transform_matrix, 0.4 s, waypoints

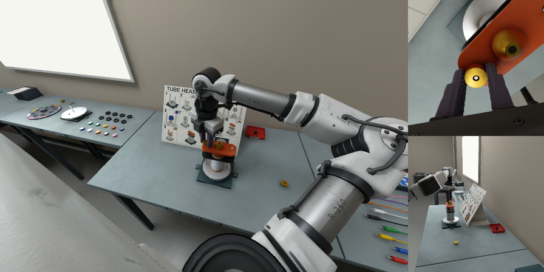R 568 204 180, 0 0 -100, -32 -95 0, 26. Base. Camera 244 39 545, 65 35 -68, 47 -88 0
matrix: 0.948 -0.319 0.000 0.568 -0.319 -0.948 -0.001 0.204 0.001 0.001 -1.000 0.180; gripper: 0.026
base: 0.000 0.000 0.000

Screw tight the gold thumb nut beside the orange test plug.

matrix: 0.902 -0.431 0.000 0.568 -0.431 -0.902 -0.001 0.205 0.001 0.001 -1.000 0.180; gripper: 0.000
